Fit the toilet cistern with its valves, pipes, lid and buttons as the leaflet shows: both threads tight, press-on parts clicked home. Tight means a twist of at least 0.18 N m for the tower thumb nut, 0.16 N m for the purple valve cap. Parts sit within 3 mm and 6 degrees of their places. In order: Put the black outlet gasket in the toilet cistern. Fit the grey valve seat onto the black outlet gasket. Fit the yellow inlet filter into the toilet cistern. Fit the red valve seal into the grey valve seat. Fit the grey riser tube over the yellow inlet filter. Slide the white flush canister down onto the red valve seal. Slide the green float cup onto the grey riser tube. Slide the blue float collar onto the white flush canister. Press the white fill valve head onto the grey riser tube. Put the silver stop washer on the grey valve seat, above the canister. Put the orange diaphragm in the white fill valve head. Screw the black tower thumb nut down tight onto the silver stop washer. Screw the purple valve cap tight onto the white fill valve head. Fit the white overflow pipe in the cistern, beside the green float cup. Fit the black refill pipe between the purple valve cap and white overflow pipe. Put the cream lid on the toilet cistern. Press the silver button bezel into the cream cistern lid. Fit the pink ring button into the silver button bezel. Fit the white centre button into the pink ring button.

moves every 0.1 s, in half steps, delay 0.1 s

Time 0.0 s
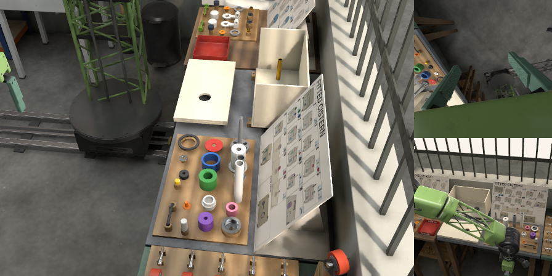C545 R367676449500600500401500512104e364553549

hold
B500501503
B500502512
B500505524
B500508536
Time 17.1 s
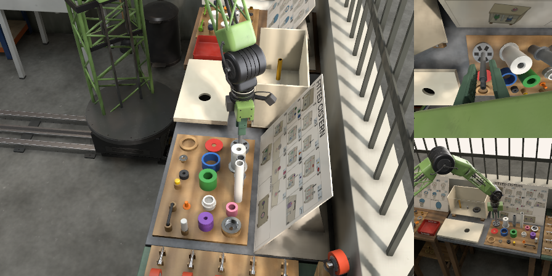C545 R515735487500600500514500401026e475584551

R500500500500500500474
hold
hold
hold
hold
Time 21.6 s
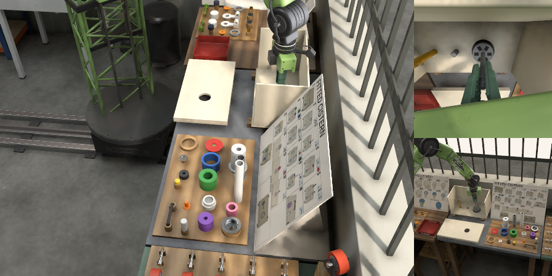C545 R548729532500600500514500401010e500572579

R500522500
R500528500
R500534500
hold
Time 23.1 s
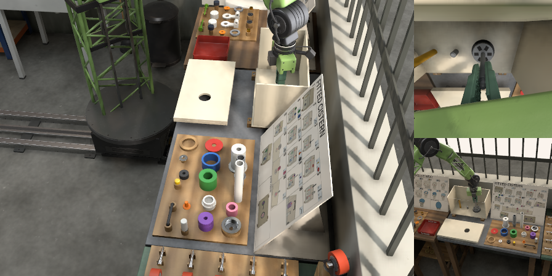C545 R548729532500600500514500401012e500572579

hold
R500488500
R500464500
R500444500
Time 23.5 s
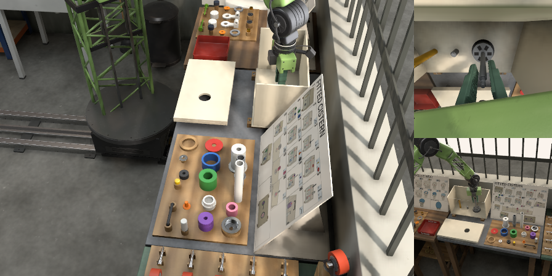C545 R548728532500600500514500401022e499571580

R500436500
R500430500
R497420499
R490420489500498500500
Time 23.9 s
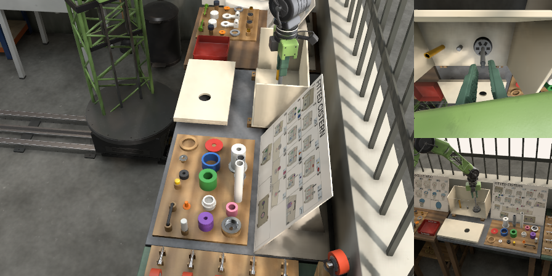C545 R548715532500600500514500401022e495562584

R476430476500492500500
R459452456500486500507
R443478439500482500500
R432500427500478500500
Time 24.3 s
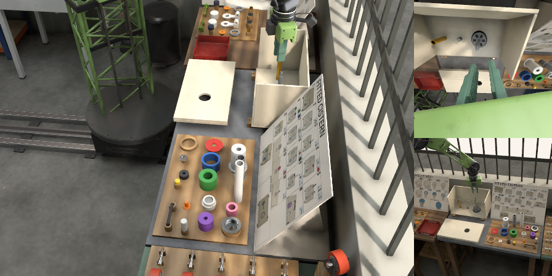C545 R543700527500600500520500402022e487554585

R429518425501476502500
R428528423500474500500
R428536423500474500500
R427536425500472500500
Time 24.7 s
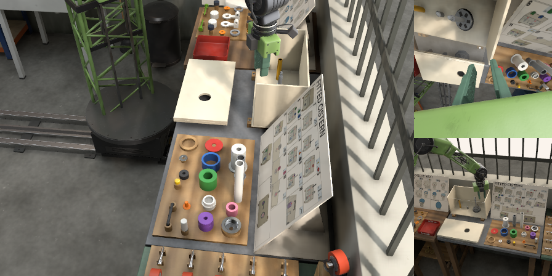C545 R528702511500600500537500407029e478556575

R429536425498470501500
R429534425498470501500
R429536425500472500500
R429536425500472500500
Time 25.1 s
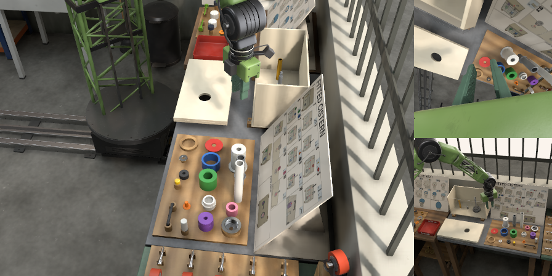C545 R512710494500600500556500417029e469563562

R427536425500470500500
R429534425498470501500
R427536425498472501500
R429536425500472500500
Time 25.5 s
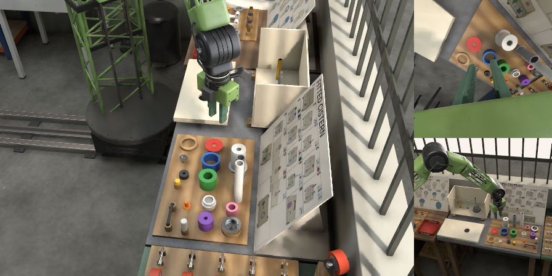C545 R496718478500600500573500432029e460572550

R429536425500474500500
R430538426499474498500
R431542428497476499500
R439550435498478501500
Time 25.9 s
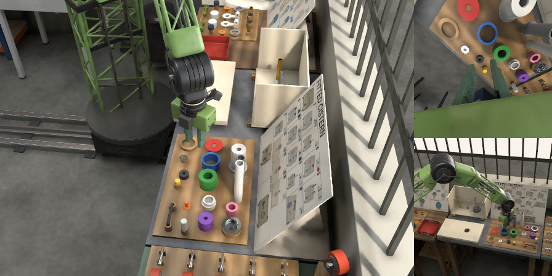C545 R480726462500600500586500448029e450582539

R453562450500480500500
R469560467500486500500
R482550482498492501500
R495532494
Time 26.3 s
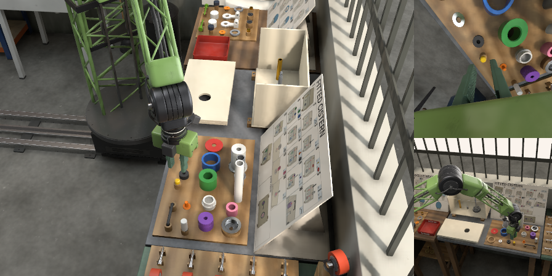C545 R469738450500600501592500461029e443595530

R500514500
hold
hold
hold
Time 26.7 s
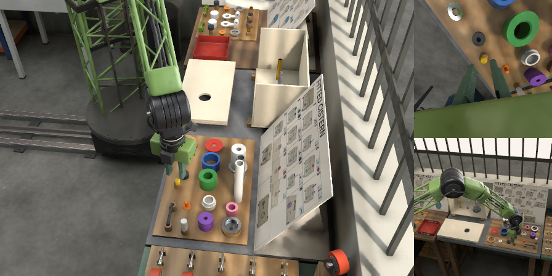C545 R469742450500600500593500462029e443598529

R502522499
R502540499
R502544499
R500530500
